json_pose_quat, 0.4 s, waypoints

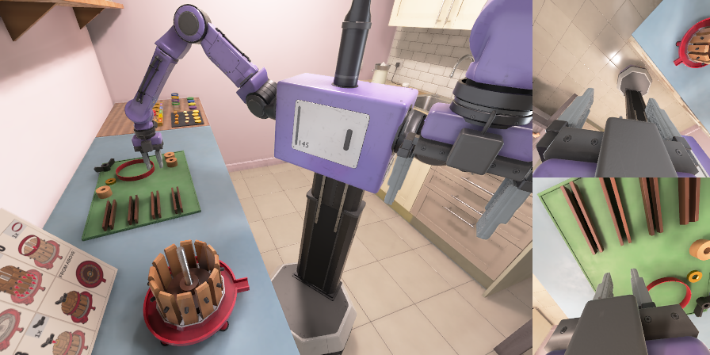R 308 -600 979, 0 1 -100, 78 -63 -1, 34. L 389 259 1267, 0 0 -100, 0 -100 0, 94. Base. Camera 710 216 1468, -68 -48 -56, -59 81 2
{"right": {"position": [0.308, -0.600, 0.979], "rotation": [0.004, -0.902, -0.432, -0.002], "gripper": 0.034}, "left": {"position": [0.389, 0.259, 1.267], "rotation": [0.000, 1.000, 0.001, 0.001], "gripper": 0.094}, "base": [0.000, 0.000, 0.000]}

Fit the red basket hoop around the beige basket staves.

{"right": {"position": [0.253, -0.748, 0.927], "rotation": [-0.001, -0.960, -0.279, 0.000]}, "left": {"position": [0.389, 0.260, 1.267]}}
